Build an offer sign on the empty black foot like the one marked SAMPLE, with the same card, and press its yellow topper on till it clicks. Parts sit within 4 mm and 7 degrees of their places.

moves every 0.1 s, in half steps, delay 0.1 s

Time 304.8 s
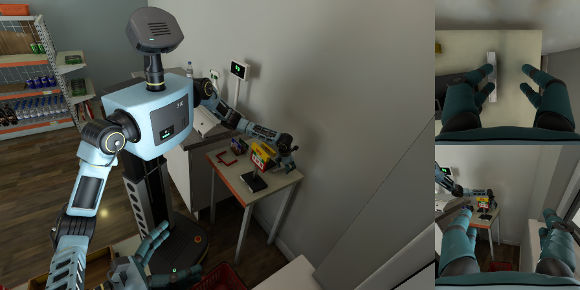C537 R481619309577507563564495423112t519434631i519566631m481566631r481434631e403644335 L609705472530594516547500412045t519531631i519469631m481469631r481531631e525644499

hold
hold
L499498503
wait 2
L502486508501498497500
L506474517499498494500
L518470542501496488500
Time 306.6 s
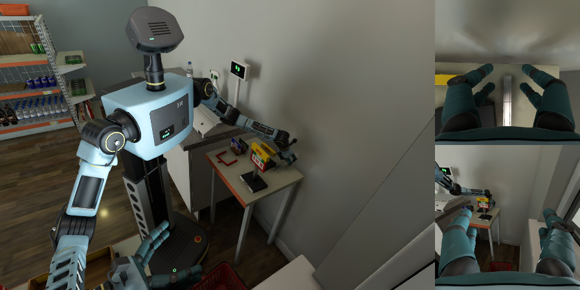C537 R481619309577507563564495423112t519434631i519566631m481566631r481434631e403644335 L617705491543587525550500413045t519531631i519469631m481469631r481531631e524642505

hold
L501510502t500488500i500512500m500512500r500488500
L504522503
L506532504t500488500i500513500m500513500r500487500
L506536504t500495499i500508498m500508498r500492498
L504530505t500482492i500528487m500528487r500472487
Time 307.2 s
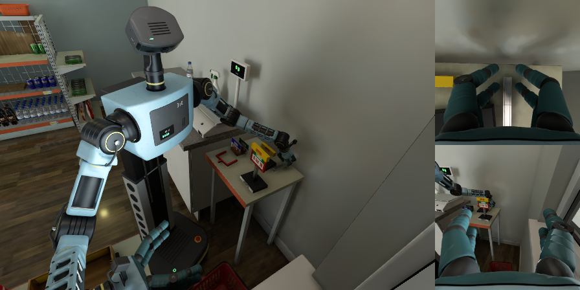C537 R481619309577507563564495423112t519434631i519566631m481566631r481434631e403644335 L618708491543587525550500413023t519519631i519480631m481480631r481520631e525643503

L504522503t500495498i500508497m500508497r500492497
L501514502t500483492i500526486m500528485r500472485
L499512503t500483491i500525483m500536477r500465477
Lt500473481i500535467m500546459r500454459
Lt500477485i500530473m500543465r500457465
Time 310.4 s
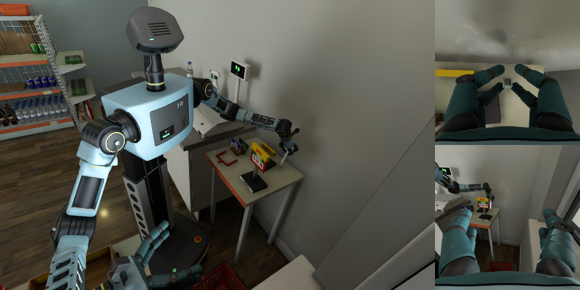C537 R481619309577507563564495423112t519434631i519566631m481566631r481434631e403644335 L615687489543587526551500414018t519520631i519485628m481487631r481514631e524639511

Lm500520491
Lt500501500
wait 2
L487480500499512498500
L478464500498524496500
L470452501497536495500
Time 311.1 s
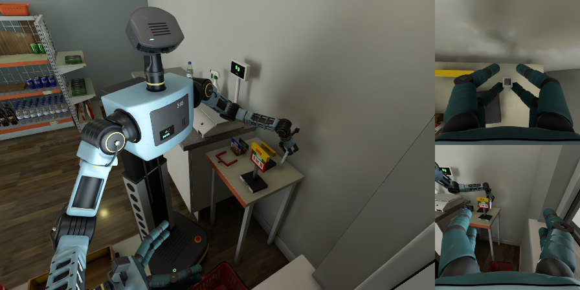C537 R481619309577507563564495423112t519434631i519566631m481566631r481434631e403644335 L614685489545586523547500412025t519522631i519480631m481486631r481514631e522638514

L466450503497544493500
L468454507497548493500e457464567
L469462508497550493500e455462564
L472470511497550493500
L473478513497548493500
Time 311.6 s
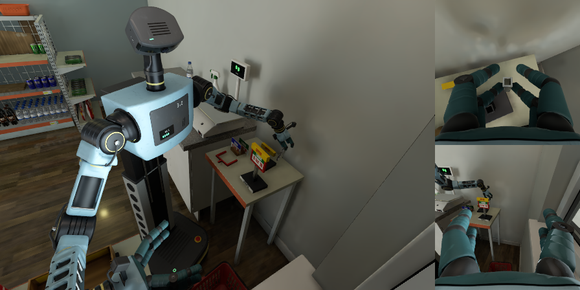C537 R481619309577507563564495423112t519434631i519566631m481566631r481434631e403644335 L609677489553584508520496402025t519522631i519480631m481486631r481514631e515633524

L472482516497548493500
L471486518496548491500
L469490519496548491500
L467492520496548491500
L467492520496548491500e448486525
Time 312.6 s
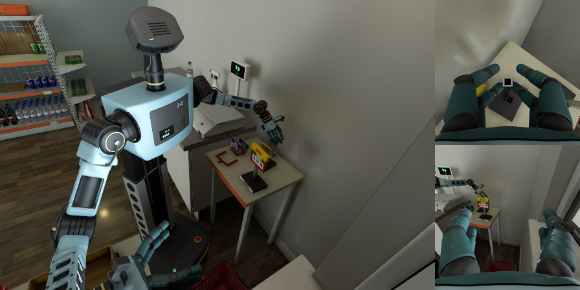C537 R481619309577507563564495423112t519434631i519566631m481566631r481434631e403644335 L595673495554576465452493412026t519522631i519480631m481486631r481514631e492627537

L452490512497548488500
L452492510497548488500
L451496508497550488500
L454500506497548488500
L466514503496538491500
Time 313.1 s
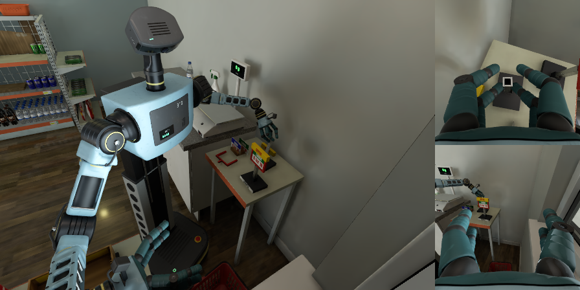C537 R481619309577507563564495423112t519434631i519566631m481566631r481434631e403644335 L586671496545572447426496432026t519522631i519480631m481486631r481514631e485628537

L479522501497526493500
L489522501498514496500
hold
hold
hold
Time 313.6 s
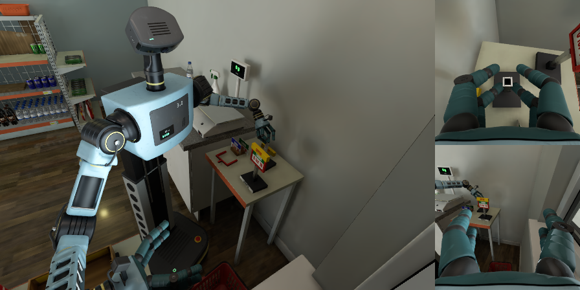C537 R481619309577507563564495423112t519434631i519566631m481566631r481434631e403644335 L583675496541570441419497441026t519522631i519480631m481486631r481514631e485630535

hold
L498502496501502502500
L497506495501504502500
L497510495
L497512499
L498516501
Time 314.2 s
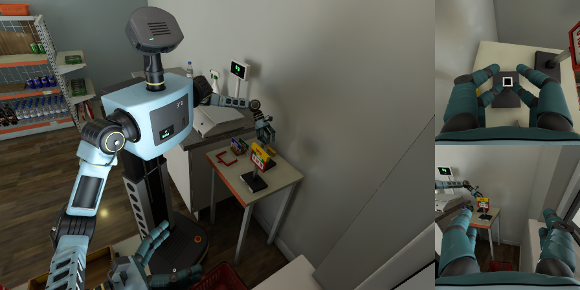C537 R481619309577507563564495423112t519434631i519566631m481566631r481434631e403644335 L583676496539570440418497443026t519522631i519480631m481486631r481514631e486630535

L498520501
L498526501
L498534501
L498544501
L499544503e502508495
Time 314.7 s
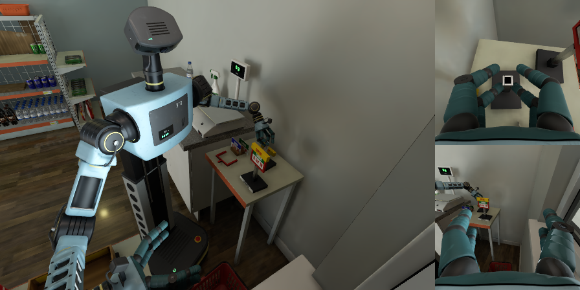C537 R481619309577507563564495423112t519434631i519566631m481566631r481434631e403644335 L583680495539570440418497443026t519522631i519480631m481486631r481514631e486631535

L499532503e501504497
hold
L498512501
hold
hold
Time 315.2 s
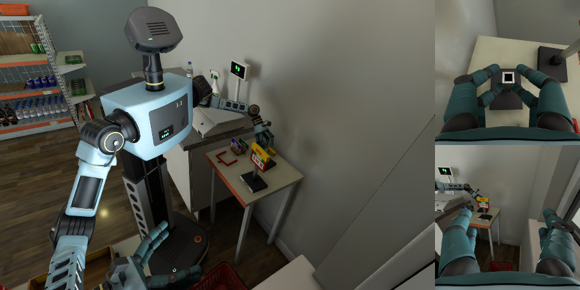C537 R481619309577507563564495423112t519434631i519566631m481566631r481434631e403644335 L583684496539570440418497443026t519522631i519480631m481487631r481514631e487632534

hold
L499498503
L499488503
L499482503494500496500
L499482503489500492500
L496488502488500493500
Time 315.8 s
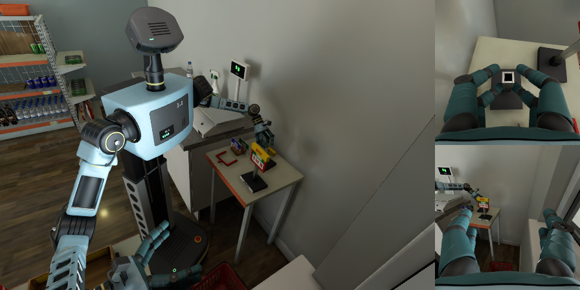C537 R482619309577507563564495423112t519434631i519566631m481566631r481434631e403644335 L583682496540568439418497443026t519522631i519480631m481486631r481514632e485633534

L496496500490500494500
hold
hold
hold
hold
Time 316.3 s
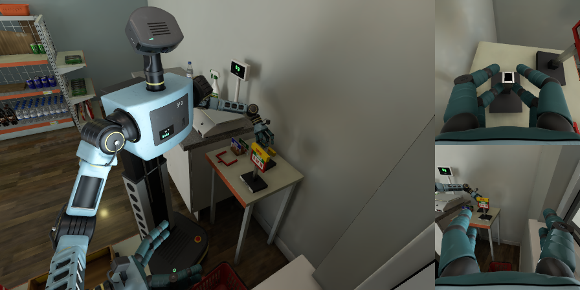C537 R481619309577507563564495423112t519434631i519566631m481566631r481434631e403644335 L583681496542565436418497443026t519522631i519480631m481486631r481514632e484634533

L498504501
L498506501
L498506501
hold
hold
hold
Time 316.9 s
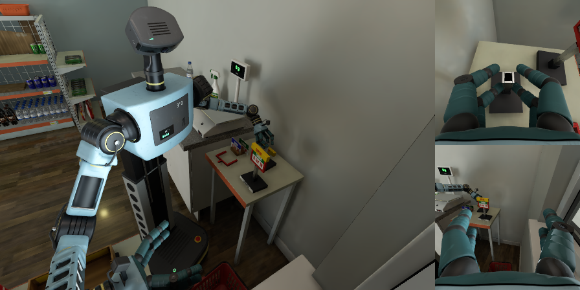C537 R481619309577507563564495423112t519434631i519566631m481566631r481434631e403644335 L583682496542565436418497443026t519522631i519480631m481486631r481514632e484635532

L501500502
L502500504
hold
L501500502
hold
hold
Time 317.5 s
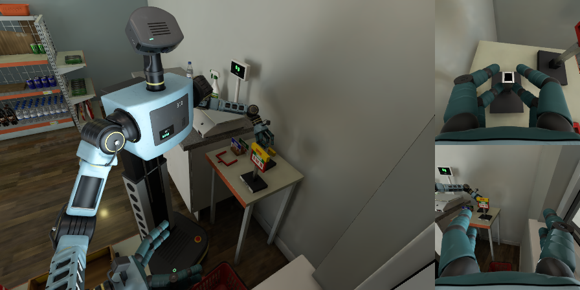C537 R481619309577507563564495423112t519434631i519566631m481566631r481434631e403644335 L583683496542565436418497443026t519522631i519480631m481486631r481514632e485635532

hold
L498500501
L498502501
L498506501
L497510499
L497520499
L498530501
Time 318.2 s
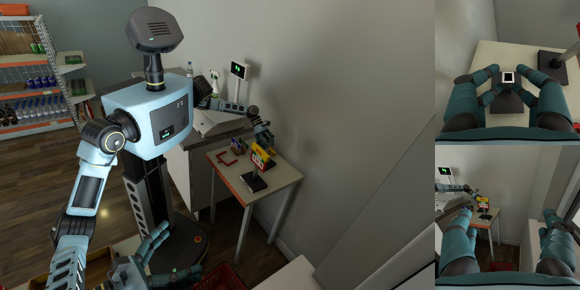C537 R481619309577507563564495423112t519434631i519566631m481566631r481434631e403644335 L583684496542565436418497443026t519522631i519480631m481486631r481514632e485635532

L498536501
L498536501
L498526501
hold
hold
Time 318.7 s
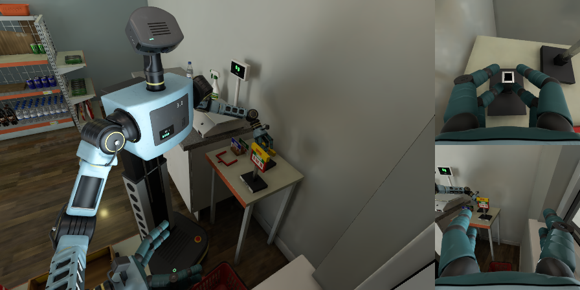C537 R481619309577507563564495423112t519434631i519566631m481566631r481434631e403644335 L583690496542565436418497443026t519522631i519480631m481487631r481514632e486637530

hold
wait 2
Lt500502501i500496501m500515494r500484494
Lt500518502i500478503m500491503r500508503
Lt500547498i500454499m500456503r500543502
Lt500563485i500442489m500434492r500565492
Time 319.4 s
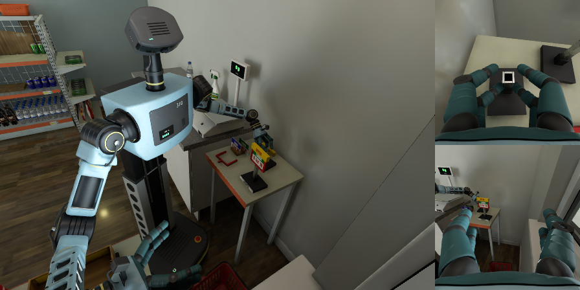C537 R481619309577507563564495423112t519434631i519566631m481566631r481434631e403644335 L583690496542565436418497443035t519526632i519475632m481486631r481515632e486637530

Lt500548484i500449483m500432481r500571478
Lt500529483i500467483m500459483
Lt500513490i500480486m500474483
hold
hold
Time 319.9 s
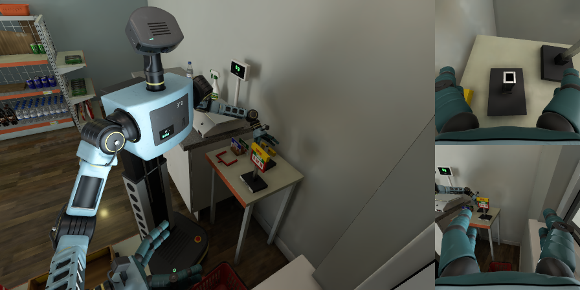C537 R481619309577507563564495423112t519434631i519566631m481566631r481434631e403644335 L583691496542565436418497443112t519592615i519411618m481413619r481591616e486637530

hold
hold
hold
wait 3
L496478506t500493505i500507505m500507505r500493505
L491458509500502500500t500487509i500513509m500513509r500487509
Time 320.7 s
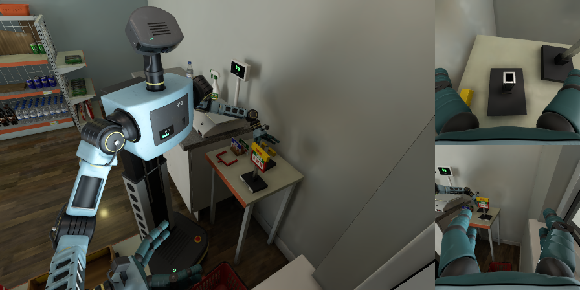C537 R481619309577507563564495423112t519434631i519566631m481566631r481434631e403644335 L583691496542565436418497443112t519594613i519407614m481406613r481592614e486637530

L485440510502512499500t500487508i500513508r500488508
L478434504503524501500t500495503i500505503m500505503r500495503e503466525
L472436493503536501500t500496502i500504502m500504502r500497501
L468442484501544502500m500503501
L465450477501550502500t500499500i500501500m500499499r500501499
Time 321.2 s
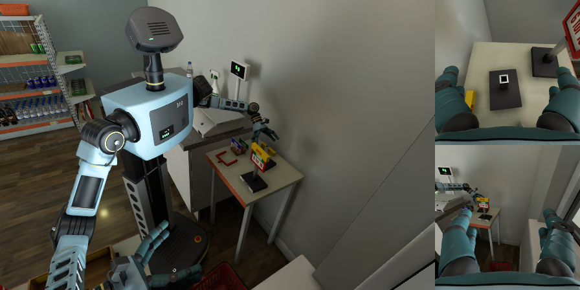C537 R481619309577507563564495423112t519434631i519566631m481566631r481434631e403644335 L580679496533566433411498454112t519581622i519419622m481418621r481581622e486633534

L464456475499552503500t500491505i500514507m500512506r500487506
L462464476499552503500t500500501i500501500m500502501r500499500
L462472481496552502500t500501500i500499500
L461480483496552502500r500504498
L458486487496552502500
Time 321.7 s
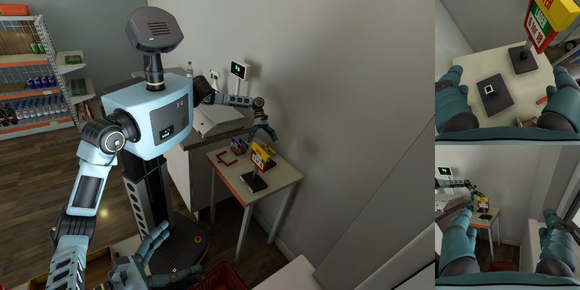C537 R481619309577507563564495423112t519434631i519566631m481566631r481434631e403644335 L572672491505566425401496490112t519579623i519422623m481422623r481578623e493628536

L458494491497552499500r500501500
L458500496498552496500
L455508499500550496500e524482504
L452516505503550492500
L445526511506550490500
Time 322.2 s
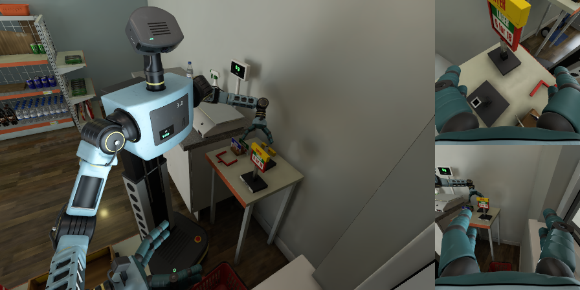C537 R481619309577507563564495423112t519434631i519566631m481566631r481434631e403644335 L563672490481566427403498524112t519580623i519421623m481421623r481579623e498625537

L442534517507548488500
L438544523511546486500
L434552529515544484500
L429562536520542482500
L422570542524540480500
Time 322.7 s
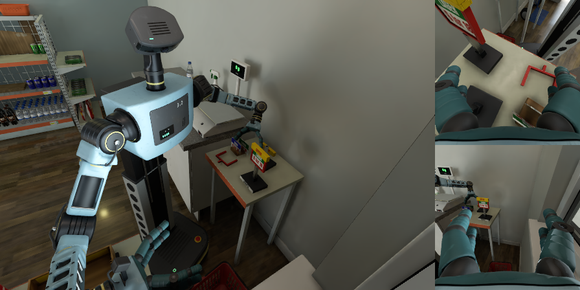C537 R481619309577507563564495423112t519434631i519566631m481566631r481434631e403644335 L551681495467573441415504553112t519580623i519420623m481421623r481579623e495624538

L418576546527536478500e436508504
L416582547529534477500e424522494
L418584542530534479500e425526487
L424584536529534482500e434528483
L441576524523530489500e453528480
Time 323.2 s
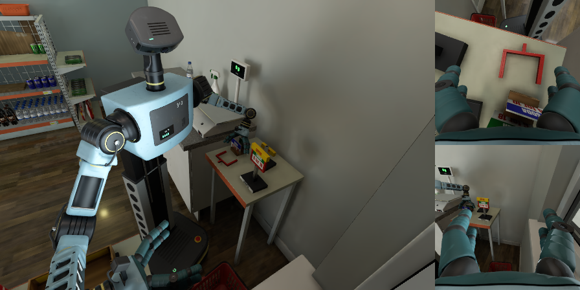C537 R481619309577507563564495423112t519434631i519566631m481566631r481434631e403644335 L536696503467586462430504571112t519580623i519421623m481421623r481579623e484627538

L460564510516524492500e473526482
L479542503
L491522500
hold
hold
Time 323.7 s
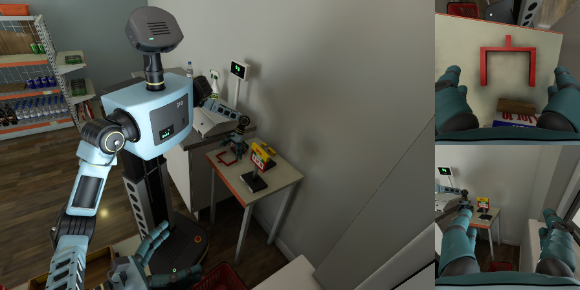C537 R481619309577507563564495423112t519434631i519566631m481566631r481434631e403644335 L530706505466591474440500580112t519580623i519421623m481421623r481579623e478631535

hold
L496512500501500502500t500493504i500507504m500504503r500494504
L492524497t500487508i500513508m500510507r500488508
L492534497t500487507i500513507m500511507r500488507
L491536495t500495503i500505503m500510506r500494504
L494530496502500499500t500496502i500505503m500505503r500495503
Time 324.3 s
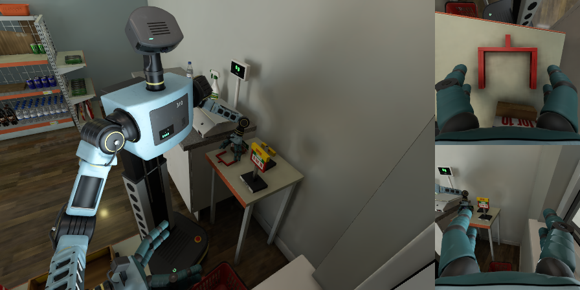C537 R481619309577507563564495423112t519434631i519566631m481566631r481434631e403644335 L529710505466590475440500580112t519568630i519431629m481430629r481569629e479632534

L495522498t500497501i500501500m500501500r500499500
L496514500t500489504i500513504m500511503r500487504
Lt500500501i500502501m500502501r500497501
Lt500502499m500503501
L498504501i500496499m500504502r500498501
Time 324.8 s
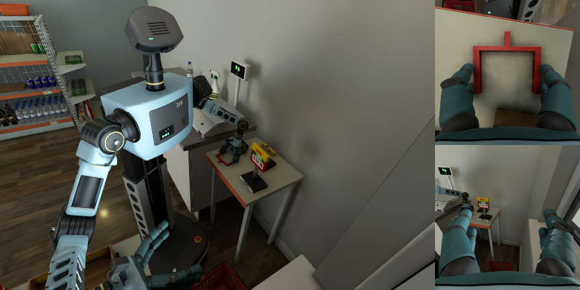C537 R481619309577507563564495423112t519434631i519566631m481566631r481434631e403644335 L528713504466591475440499580108t519563633i519438632m481432630r481567630e479633533

hold
Lm500505503
Lr500496501
L498502501m500506503r500496502
L495486498
L494468496m500507503r500496502
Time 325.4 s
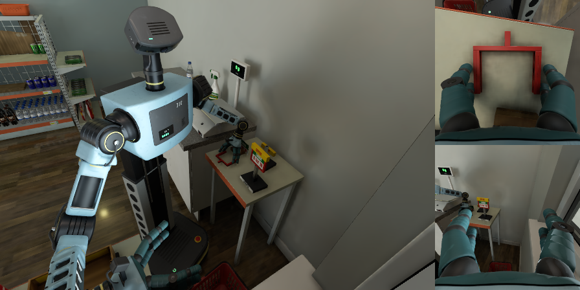C537 R481619309577507563564495423112t519434631i519566631m481566631r481434631e403644335 L528713504467591475440500580112t519565631i519435631m481432631r481567631e478633533

L490444494m500507502r500495502
L488428493m500507502
L485422492r500494502
L486426493
L488434493m500506501r500493502
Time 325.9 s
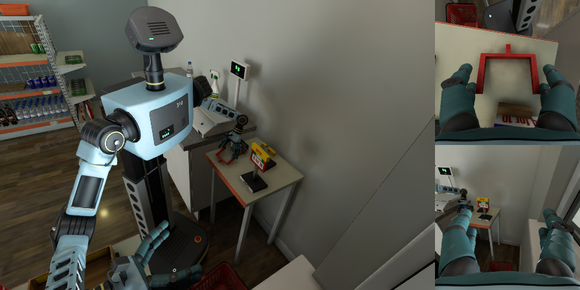C537 R481619309577507563564495423112t519434631i519566631m481566631r481434631e403644335 L526700503466591475440499580112t519565631i519435631m481438632r481564632e474629535

L491446495m500499500r500499500
L493456495m500496499r500503499
L494462496
L494462496m500497499
L494464496
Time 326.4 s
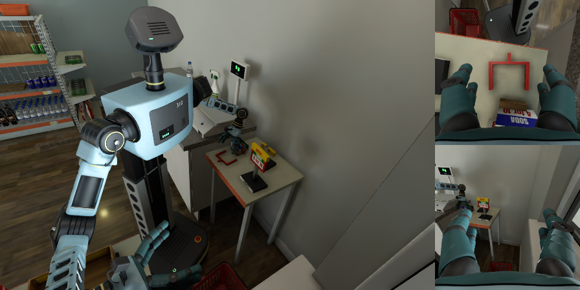C537 R481619309577507563564495423112t519434631i519566631m481566631r481434631e403644335 L525691502466591475440499580112t519565631i519435631m481436632r481565631e472626536

L495474498
hold
L498494501
hold
hold
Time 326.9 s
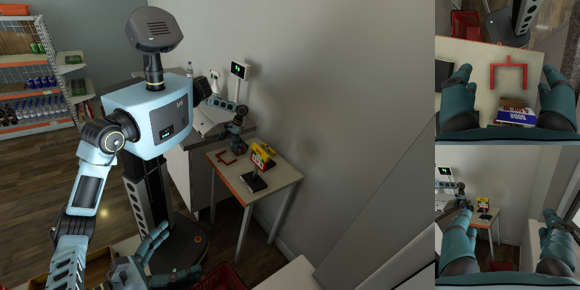C537 R481619309577507563564495423112t519434631i519566631m481566631r481434631e403644335 L524688501466591475440499580112t519565631i519435631m481435631r481565631e471625537

hold
L502520504t500509496i500491495m500491495r500509495
L506542508
L510568515498500501500
L514584520
L514592520
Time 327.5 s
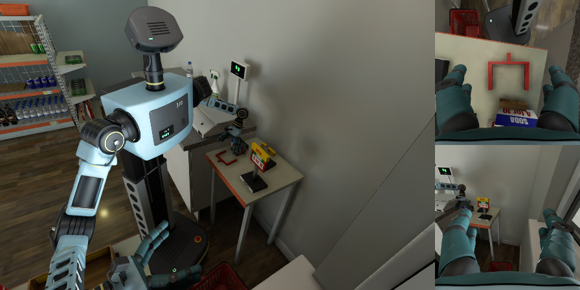C537 R481619309577507563564495423112t519434631i519566631m481566631r481434631e403644335 L526696503465590475440499580112t519574627i519427627m481426627r481573627e473628536

L516590519499500498500
L511574515
L507556510
L503540505
L502530504
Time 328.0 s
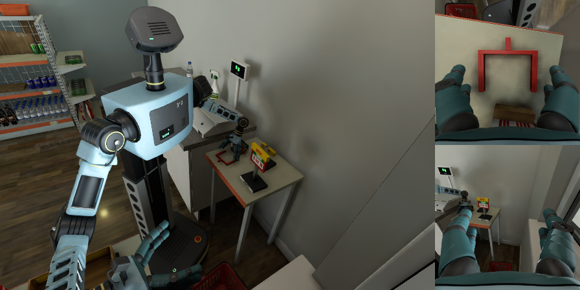C537 R481619309577507563564495423112t519434631i519566631m481566631r481434631e403644335 L528710506466590474440500580112t519574627i519426626m481426627r481574626e478632534

L498520501
hold
hold
hold
hold
hold
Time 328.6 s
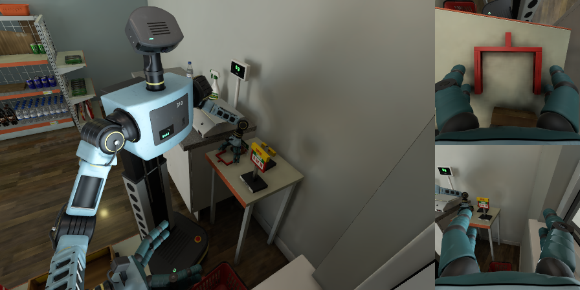C537 R481619309577507563564495423112t519434631i519566631m481566631r481434631e403644335 L528713506466590474440500580112t519574627i519426626m481426627r481574626e478633533

hold
Lt500493504i500505503m500506503r500496503
hold
Lt500493504m500505503r500495503
Li500505503m500504503r500494503
Li500504502m500504502r500495502
Lt500491503i500511504m500511504r500487505
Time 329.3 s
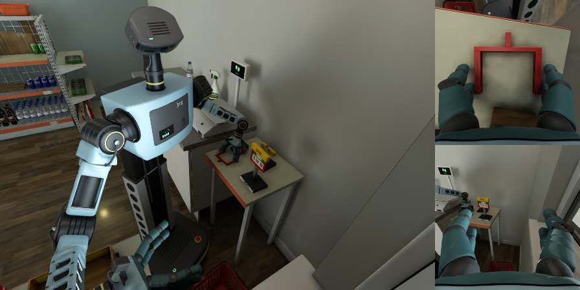C537 R481619309577507563564495423112t519434631i519566631m481566631r481434631e403644335 L528713506466590474440500580112t519566631i519433630m481432630r481568630e478633533

Lt500481504i500525506m500526506r500473506
Lt500476504i500534505m500535506r500463506
Lt500507497i500494498m500501500r500499500
Lt500514496i500486496
Lt500515495i500484495
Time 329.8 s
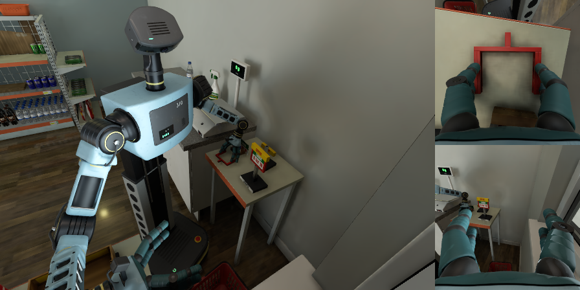C537 R481619309577507563564495423112t519434631i519566631m481566631r481434631e403644335 L528713506466590474440500580095t519556634i519445634m481433630r481566631e478633533

Lt500506498i500492497m500503501
L498496501t500501500i500498499
L497482499t500499501m500504502
L494464496r500497502
L491442495t500499500m500504502r500496502
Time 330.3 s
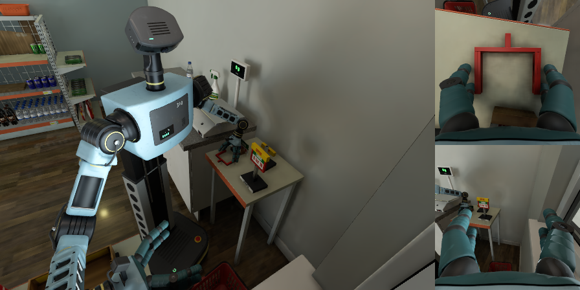C537 R481619309577507563564495423112t519434631i519566631m481566631r481434631e403644335 L528711505466590474440500580112t519566631i519434631m481433631r481568630e477632534

L488428493m500504502
L487422491m500504502r500495502e471486505
L488426493e469500495
L488436494m500502501r500497501e472504493
L489446496m500499499r500501499
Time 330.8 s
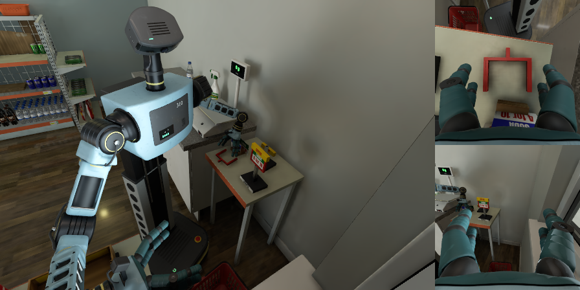C537 R481619309577507563564495423112t519434631i519566631m481566631r481434631e403644335 L526697504466591474440500580112t519565631i519434631m481437632r481563632e472630534

L491456495m500498499
L492462497
L494464496
L494464496
L496474497
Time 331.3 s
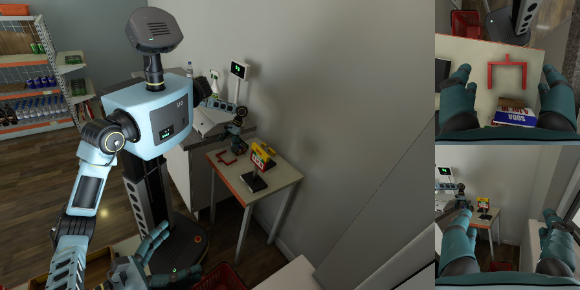C537 R481619309577507563564495423112t519434631i519566631m481566631r481434631e403644335 L524689503466591474440500580112t519565631i519434631m481435632r481565631e470629535

L497484499
hold
L498498501
hold
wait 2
L495518498498500501500t500508496i500493496m500492495r500508496
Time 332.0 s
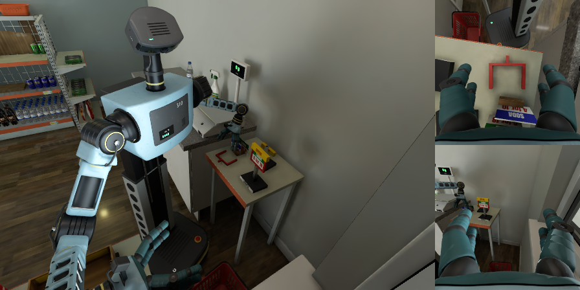C537 R481619309577507563564495423112t519434631i519566631m481566631r481434631e403644335 L524687503466590474440500580112t519565631i519434631m481435632r481565631e469628535

L491538495
L488564493497500504500i500494497m500493496
L486580489497500504500
L483590488497500504500
L482590486497500504500
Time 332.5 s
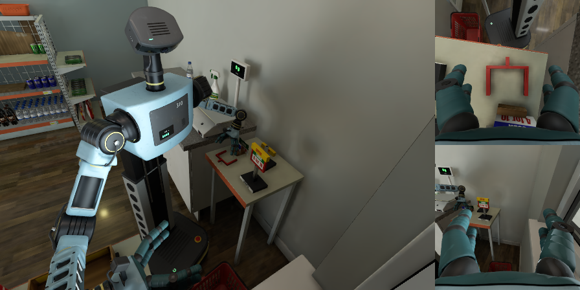C537 R481619309577507563564495423112t519434631i519566631m481566631r481434631e403644335 L522698501464589473440500580112t519573627i519427627m481427627r481572627e470631533

L484578490497500504500
L488564493
L494548496
L497536499
L498524501
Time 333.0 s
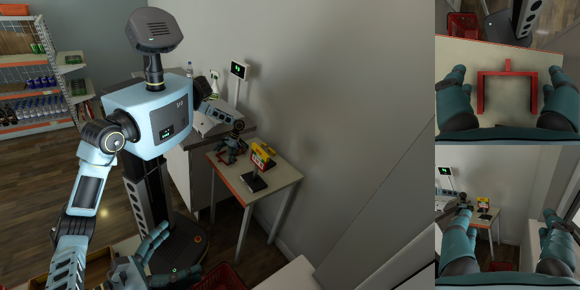C537 R481619309577507563564495423112t519434631i519566631m481566631r481434631e403644335 L520711499462588471440500580112t519573627i519427627m481427627r481573627e471635531

hold
hold
hold
hold
Lt500495503i500506503m500504503r500496503
hold
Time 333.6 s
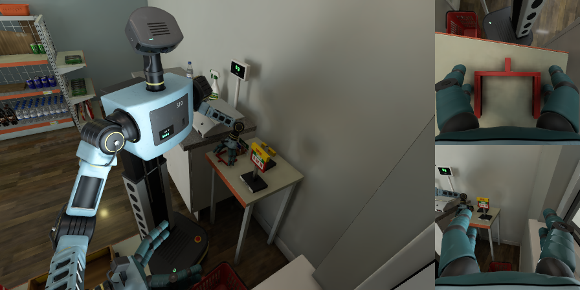C537 R481619309577507563564495423112t519434631i519566631m481566631r481434631e403644335 L520713499462588472440500580112t519572628i519428628m481428627r481572628e472635531

Lt500495503m500505503r500495503
Lt500496502i500504502m500505502r500495502
Lt500488504i500517505m500519506r500481506
Lt500474505i500539506m500541506r500459506
Lt500501500i500499500m500502501r500498501
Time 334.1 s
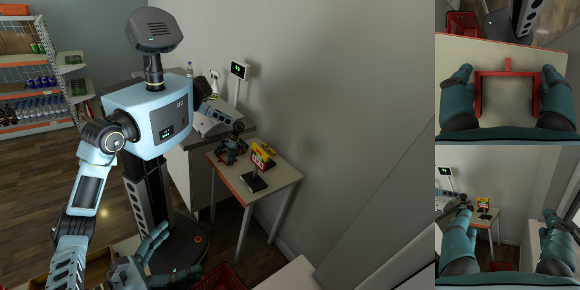C537 R481619309577507563564495423112t519434631i519566631m481566631r481434631e403644335 L520713499462588472440500580105t519561633i519440633m481434631r481566631e472635531

hold
hold
Lt500505498
Lm500503501r500497501
hold
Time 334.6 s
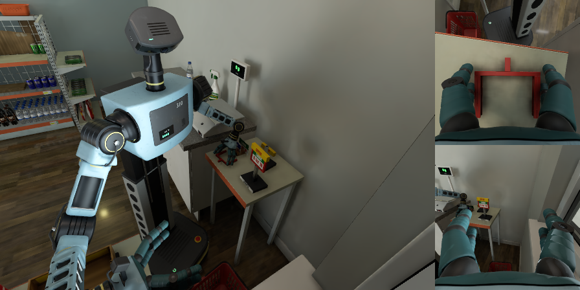C537 R481619309577507563564495423112t519434631i519566631m481566631r481434631e403644335 L520713499462588472440500580112t519565631i519435631m481433630r481567630e472635531

L493500495m500504501r500496501
L477500484
L463500473m500505502
L456500468r500495502
L462500472
Lm500505502
